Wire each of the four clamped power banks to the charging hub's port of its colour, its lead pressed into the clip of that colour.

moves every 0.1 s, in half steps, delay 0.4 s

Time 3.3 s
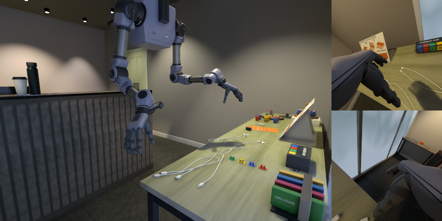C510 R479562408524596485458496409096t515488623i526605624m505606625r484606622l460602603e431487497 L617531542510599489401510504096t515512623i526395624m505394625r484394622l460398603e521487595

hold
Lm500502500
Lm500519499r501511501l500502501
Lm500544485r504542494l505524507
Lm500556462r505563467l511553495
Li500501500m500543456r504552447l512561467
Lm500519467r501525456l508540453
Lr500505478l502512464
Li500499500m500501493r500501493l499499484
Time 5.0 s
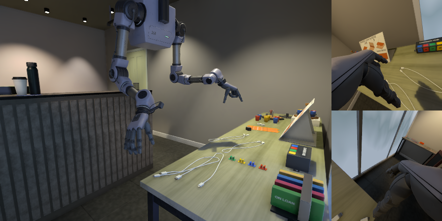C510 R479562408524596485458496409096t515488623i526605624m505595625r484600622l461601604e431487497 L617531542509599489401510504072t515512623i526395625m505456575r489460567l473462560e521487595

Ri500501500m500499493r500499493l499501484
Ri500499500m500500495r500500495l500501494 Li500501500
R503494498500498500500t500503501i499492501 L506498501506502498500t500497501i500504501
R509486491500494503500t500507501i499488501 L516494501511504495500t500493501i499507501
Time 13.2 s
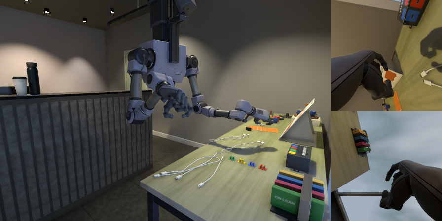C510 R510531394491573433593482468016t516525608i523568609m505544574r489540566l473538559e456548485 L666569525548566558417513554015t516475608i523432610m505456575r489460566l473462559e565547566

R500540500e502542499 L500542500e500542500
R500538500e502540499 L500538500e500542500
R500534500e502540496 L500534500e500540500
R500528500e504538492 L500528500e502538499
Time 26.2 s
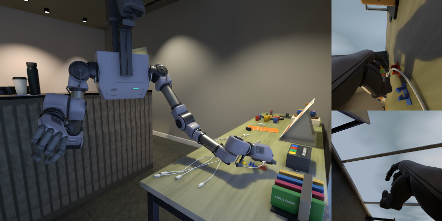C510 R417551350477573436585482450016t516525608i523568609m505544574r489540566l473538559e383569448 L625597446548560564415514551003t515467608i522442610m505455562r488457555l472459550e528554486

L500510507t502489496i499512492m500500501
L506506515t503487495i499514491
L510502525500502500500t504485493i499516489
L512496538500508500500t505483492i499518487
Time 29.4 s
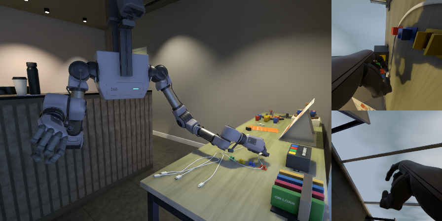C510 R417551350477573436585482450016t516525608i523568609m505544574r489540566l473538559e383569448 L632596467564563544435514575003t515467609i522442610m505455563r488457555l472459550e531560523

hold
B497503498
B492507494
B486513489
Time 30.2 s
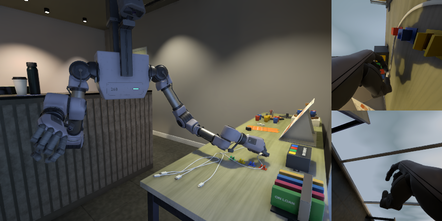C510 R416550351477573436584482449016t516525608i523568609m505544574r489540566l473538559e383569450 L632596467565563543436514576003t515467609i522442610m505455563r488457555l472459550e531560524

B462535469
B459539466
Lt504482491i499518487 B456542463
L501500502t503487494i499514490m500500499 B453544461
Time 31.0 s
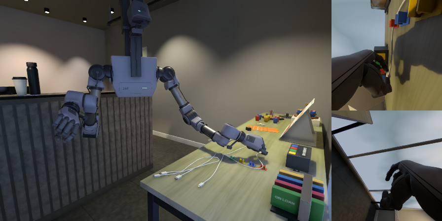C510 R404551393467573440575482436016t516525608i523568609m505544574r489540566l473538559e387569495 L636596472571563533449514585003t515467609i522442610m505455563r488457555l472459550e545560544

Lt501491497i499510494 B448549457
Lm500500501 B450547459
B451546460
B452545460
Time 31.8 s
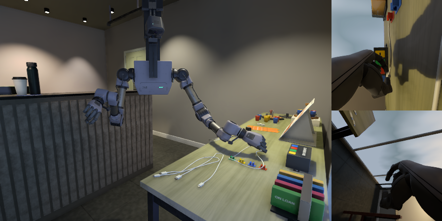C510 R398551460453573450557482420016t516525608i523568609m505544574r489540566l473538559e408569564 L643596480577563514471514595004t516467609i522442609m505455563r488457555l472459550e573560572

Li499510494 B470527475
B475523479
Li499511493 B481518485
Lt502488495i499513492 B486512489
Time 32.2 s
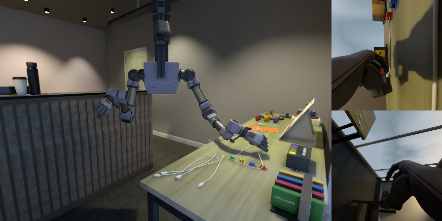C510 R402551488448573456548482414016t516525608i523568609m505544574r489540566l473538559e421569590 L647596482578563506482514597004t516467609i522442609m505455563r488457555l472459550e587560581

Lt502486493i499515490 B491507493
Lt501490496i499511493m500500499
Lt501491497i499510494
hold
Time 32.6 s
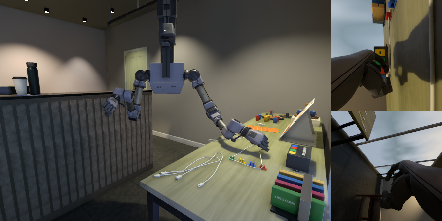C510 R405551505446573459542482411016t516525608i523568609m505544574r489540566l473538559e431569606 L649596483578563501488514598004t516467609i522442610m505455563r488457555l472459550e595560586

hold
hold
L502498499500506500500
L503496498499514498500
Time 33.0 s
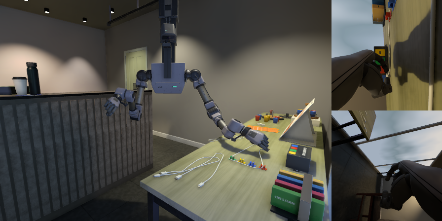C510 R405551509445573460541482411016t516525608i523568609m505544574r489540566l473538559e433569609 L649596484578563500489514598004t515467609i522442609m505455562r488457555l472459550e597560587

L508492497500524497500
L510488498499534496500
L511488495498540497500t502490496i499511493m500500501
L513488494498542497500t502488495i499513492
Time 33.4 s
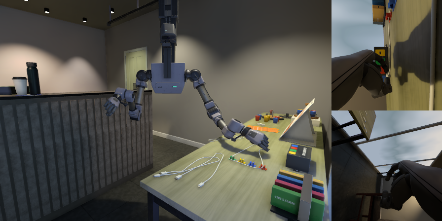C510 R405551509445573460541482411016t516525608i523568609m505544574r489540566l473538559e433569609 L649596483578563498491514599004t515467609i522442609m505455562r488457555l472459550e597560587

L514486495499542496500t502486493i499515490
L514486495499542496500t503484492i499516489
L515488494500542497500t503482491i499518487
L515488494500540497500t504480490i499519486
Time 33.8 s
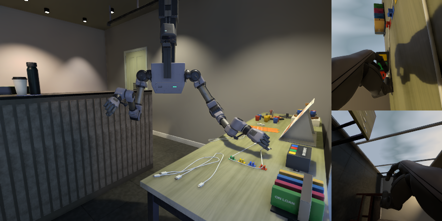C510 R405551509445573460541482411016t516525608i523568609m505544574r489540566l473538559e433569609 L651594482577560480514514598004t515467609i522442610m505455562r488457555l472459550e605557594

L511490495499530498500
L505494497499518498500t504482491i499518487
L500498500499508498500t503487494i499514491m500500499
Lt502491497i499510494
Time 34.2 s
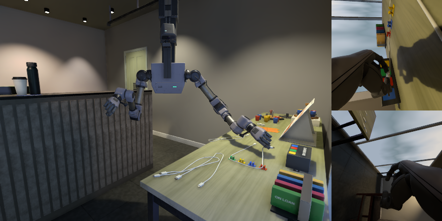C510 R405551509445573460541482411016t516525608i523568609m505544574r489540566l473538559e433569609 L653591480569558458543513589003t515467608i522442610m505455563r488457555l472459550e614551598

hold
hold
L511502492505498504500
L520506483507498507500
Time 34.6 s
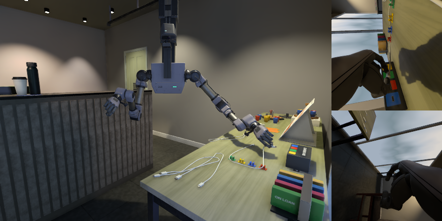C510 R405551509445573460541482411016t516525608i523568609m505544574r489540566l473538559e433569609 L654590478563557447557513581003t515467609i522442610m505455563r488457555l472459550e618548599

L529508472509500509500t502490496i499511493m500500501
L536512465511500509500t502488495i499513492
L531508468509500506500t502486493i499514490
L524506476505498504500t503483492i499516489
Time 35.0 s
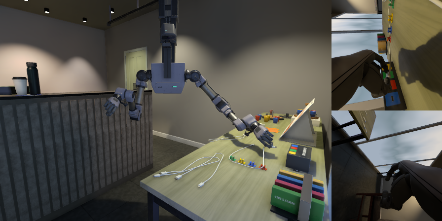C510 R405551509445573460541482411016t516525608i523568609m505544574r489540566l473538559e433569609 L655590478563558448556513582004t515467609i522442610m505455562r488457555l472459550e619548598

L515506487t503484493i499515490
L509502491t502490496i499511493m500500499
Lt502491496i499510494
hold
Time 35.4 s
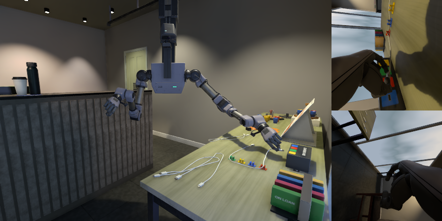C510 R405551508445573460541482411016t516525608i523568609m505544574r489540566l473538559e433569609 L662592471559565452555511583003t515467609i522442610m505455563r488457555l472459550e618545587

hold
L502502499499502498500
L505500497
L505498497
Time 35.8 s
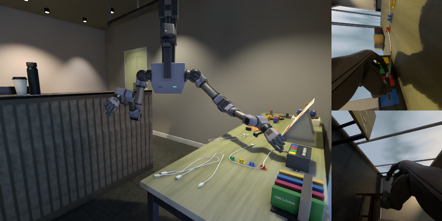C510 R405551509445573460541482411016t516525608i523568609m505544574r489540566l473538559e433569609 L664593469559566453555510583003t515467609i522442610m505455562r488457555l472459550e617544583

L503498498500500497500
L502500499
L502500496
L504500495
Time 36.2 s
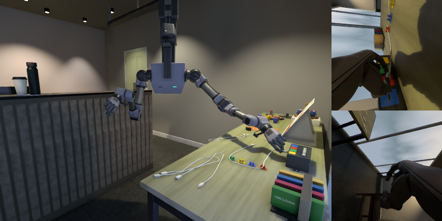C510 R405551509445573460541482411016t516525608i523568609m505544574r489540566l473538559e433569609 L665593469559565452555510583003t515467609i522442610m505455562r488457555l472459550e617544583

hold
L503500498
L505500497
Lt502490496i499511493m500500501
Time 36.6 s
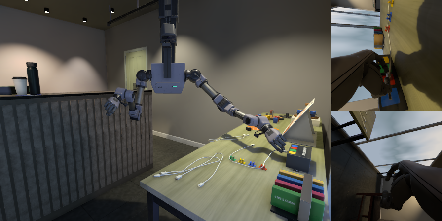C510 R405551509445573460541482411016t516525608i523568609m505544574r489540566l473538559e433569609 L665593468560564452555510583003t515467609i522442610m505455562r488457555l472459550e617544582

Lt502488495i499513492
Lt502485494i499514491
Lt503483492i499516489
Lt503482491i499518488
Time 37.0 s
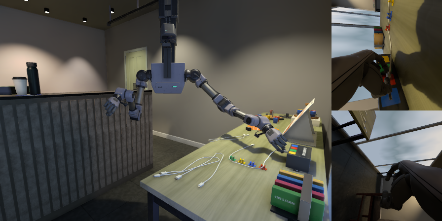C510 R405551509445573460541482411016t516525608i523568609m505544574r489540566l473538559e433569609 L666593468560565452555510583004t515467608i522442609m505455562r488457555l472459550e617544581

Lt504480489i499519486
hold
hold
hold
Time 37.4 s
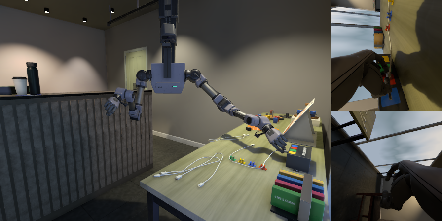C510 R405551509445573460541482411016t516525608i523568609m505544574r489540566l473538559e433569609 L666593468560564452555510583003t515467608i522442609m505455563r488457555l472459550e617544580

hold
L500498497
L502498499
hold
L503498498
hold
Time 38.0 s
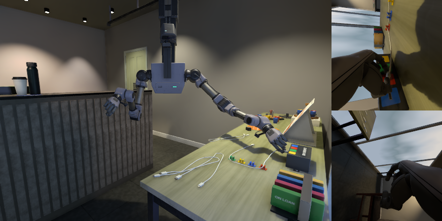C510 R405551509445573460541482411016t516525608i523568609m505544574r489540566l473538559e433569609 L666593468560564452555510583003t515467608i522442609m505455563r488457555l472459550e617544580

L505496494
L509496491
L510496490
L512496489
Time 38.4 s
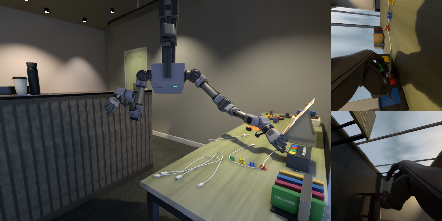C510 R405551509445573460541482411016t516525608i523568609m505544574r489540566l473538559e433569609 L666593468560565452555510583003t515467608i522442609m505455563r488457555l472459550e617544580

L512498489
L512498489
L514498488
L515498487
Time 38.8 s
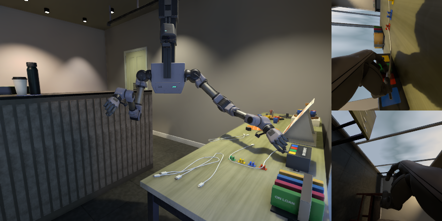C510 R405551509445573460541482411016t516525608i523568609m505544574r489540566l473538559e433569609 L666593467560565453555510583004t516467608i522442609m505455563r488457555l472459550e616543579

hold
hold
L510498493500500500500t503478490i499518489
hold
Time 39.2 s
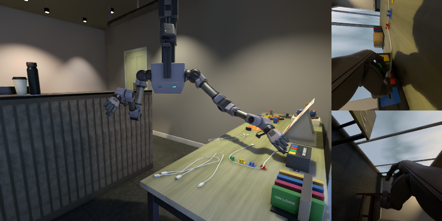C510 R405551509445573460541482411016t516525608i523568609m505544574r489540566l473538559e433569609 L667594466560565452555510583004t516468608i522442608m505455563r488457555l472459550e616543577

hold
L508498494t502484494i499513493
L505498497t501495498i500504498
L503498498t500501500i500500499
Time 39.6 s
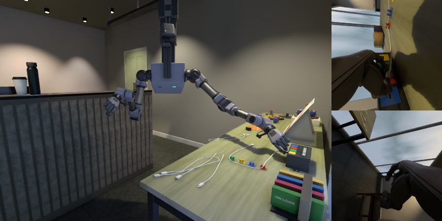C510 R405551509445573460541482411016t516525608i523568609m505544574r489540566l473538559e433569609 L668594466559565452555510583004t516468607i522442608m505455563r488457555l472459550e616542576

L502500499i500499500
L502500499t500502500i500499500
hold
L501498502t500504501i501496500
L500496503t500504501
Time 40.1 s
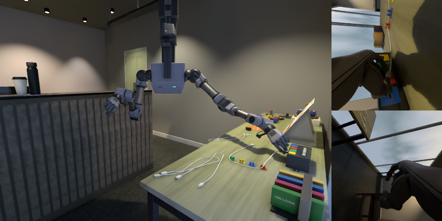C510 R405551509445573460541482411016t516525608i523568609m505544574r489540566l473538559e433569609 L668593466559565452555510583005t516468607i522442608m505455563r488457555l472459550e616542577

L495490506
L488482511t499500500i500497501m500501505r500502504l500502503
L479468519t500499500i500497501m500502507r500501505l501503505
L471460525m500502508r500500507l501502506
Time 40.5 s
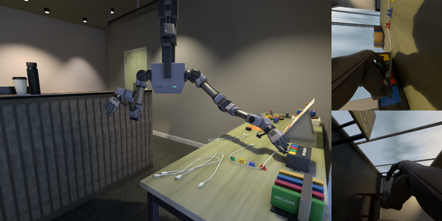C510 R405551509445573460541482411016t516525608i523568609m505544574r489540566l473538559e433569609 L668593466560565452555510583008t516471607i522440608m505455563r488457555l472459550e616543578

L461456535i500499501m500500506r500501506l500501505
L454454539m500499504r500501505l500500504
L459464536m500499503r500502504
L473478524
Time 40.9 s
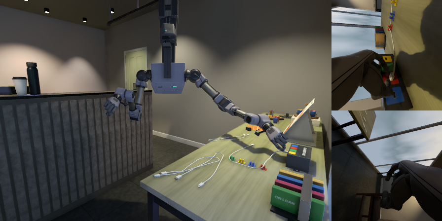C510 R405551508445573460541482411016t516525608i523568609m505544574r489540566l473538559e433569609 L665589469560565453555510583012t515473608i522436609m505456567r488458558l473461553e619543584

L485488510l500500501
L495496503
hold
hold
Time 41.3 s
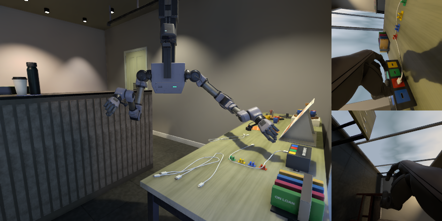C510 R405551509445573460541482411016t516525608i523568609m505544574r489540566l473538559e433569609 L657580476560565453555509583012t516472608i523435610m505456573r489459565l473462559e625540597

L499500506500492500500t500501500i500499500
L496502515499482498500
L491504529497470500500
L488506538496458498500
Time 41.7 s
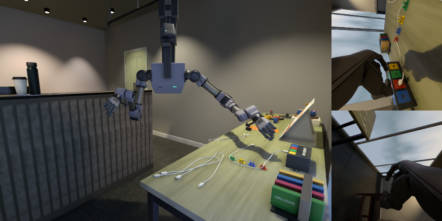C510 R405551509445573460541482411016t516525608i523568609m505544574r489540566l473538559e433569609 L655578478560565452555510583012t516472608i523435610m505456574r489460566l473462559e627539599

L488504542495452496500
L488502542495450496500
L488502545493446497500
L488502545493446497500
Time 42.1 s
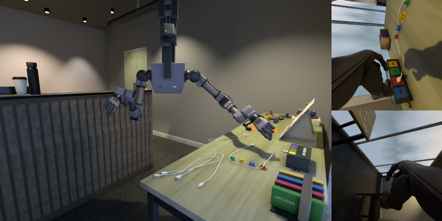C510 R405551509445573460541482411016t516525608i523568609m505544574r489540566l473538559e433569609 L654579482566564460544510589013t516473608i523434610m505456574r489460566l473462560e625541602

L488504545495448496500
L491504546497448495500
L491514546497448495500
L490524549496448498500
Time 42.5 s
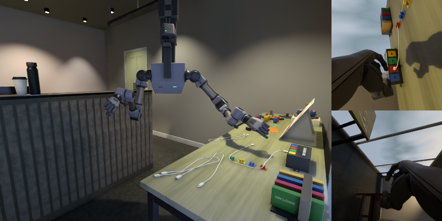C510 R405551509445573460541482411016t516525608i523568609m505544574r489540566l473538559e433569609 L652579492577562484509514599013t516473608i523434610m505456574r489460566l473462560e618549604

L489538554496448498500
L490548556498452497500
L491544546498464497500
L493532532499476498500
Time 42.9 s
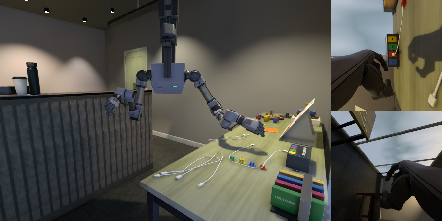C510 R405551509445573460541482411016t516525608i523568609m505544574r489540566l473538559e433569609 L650581503579559513472518594013t516473608i523434610m505456574r489460566l473462560e606558601

L499516516500488500500
hold
hold
hold
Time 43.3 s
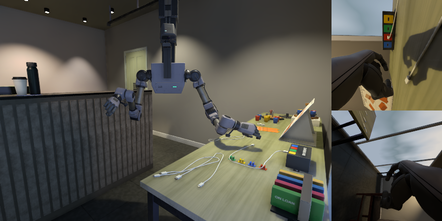C510 R405551509445573460541482411016t516525608i523568609m505544574r489540566l473538559e433569609 L647589515572559536442522579013t516473608i523434610m505456574r489460566l473462560e596563598

L500508500
L502516499500498500500
L502526499
L500530500500498500500
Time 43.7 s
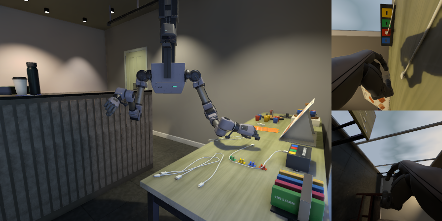C510 R405551509445573460541482411016t516525608i523568609m505544574r489540566l473538559e433569609 L647591518570559540438522576013t516473608i523434610m505456574r489460566l473462560e594564598

L501532502
L501530502
L500524500500498500500
L500516500
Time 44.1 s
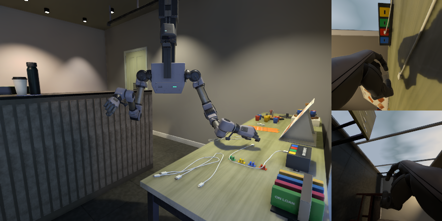C510 R405551509445573460541482411016t516525608i523568609m505544574r489540566l473538559e433569609 L647594517570559541438522575013t516473608i523434610m505456574r489460566l473462560e593564597

L500508497500500500500
L500504500
hold
Lt501500501
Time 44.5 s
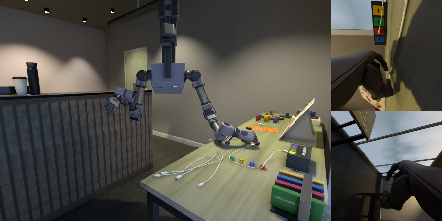C510 R405551509445573460541482411016t516525608i523568609m505544574r489540566l473538559e433569609 L647601518569559542437522574013t516473608i523434610m505456574r489460566l473462560e591565596

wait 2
Lt501497501i500504500
L501504502t501496500i500505500
Lt501496500i500505500
Lt501497500i499505500
Li499505500
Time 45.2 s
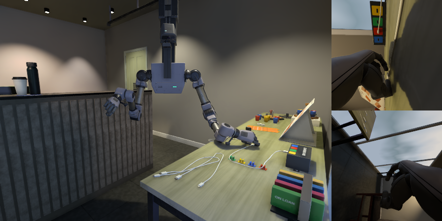C510 R405551509445573460541482411016t516525608i523568609m505544574r489540566l473538559e433569609 L647602517569559542437522574013t515473608i523434610m505456574r489460566l473462560e591565595

Lt501498500i499505500
Lt501497500i500505500
Lt500496500i499505500
Lt500500499i500501499
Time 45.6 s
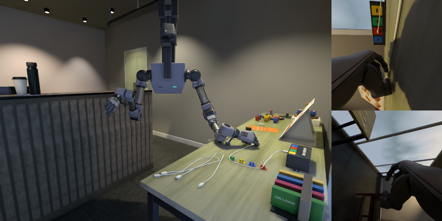C510 R405551509445573460541482411016t515525608i523568609m505544574r489540566l473538559e433569609 L647602517569559542437522574007t514470608i522439610m505456574r489460566l473462560e591565595

Lt501494497i499507496m500500499r500500499l500500499
Lt502487493i499513491m500500497r500500497l500500497
Lt503483491i499516489
Lm500500497r500500497
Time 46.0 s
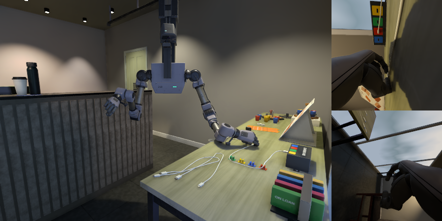C510 R405551508445573460541482411016t516525608i523568609m505544574r489540566l473538559e433569609 L648602517569559542437522574003t515468609i522443610m505456574r489460566l473462560e591565595

L500506503t503483492i499517489m500500497r500500497l500500498
Lm500500497l500500498
Lm500500497r500500497l500500498
Lm500500497r500500497l500500498
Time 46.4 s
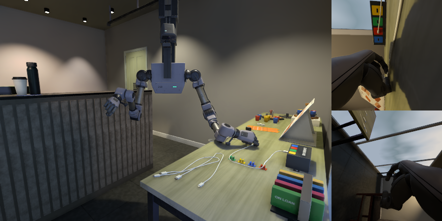C510 R405551509445573460541482411016t516525608i523568609m505544574r489540566l473538559e433569609 L648602517569559542437522574001t515467608i522444609m505456572r489460564l473462557e591565595

hold
Lm500500497r500499497l500499498
hold
Lm500500497l500499498
L498504504502500499500m500499498r500499499
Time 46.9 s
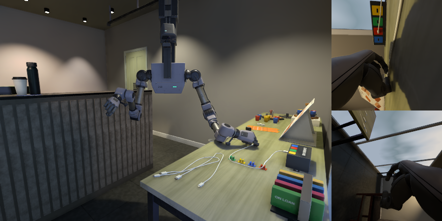C510 R405551509445573460541482411016t516525608i523568609m505544574r489540566l473538559e433569609 L648602517569559542437522574001t515466608i522444609m505456567r489460559l473462554e591565595

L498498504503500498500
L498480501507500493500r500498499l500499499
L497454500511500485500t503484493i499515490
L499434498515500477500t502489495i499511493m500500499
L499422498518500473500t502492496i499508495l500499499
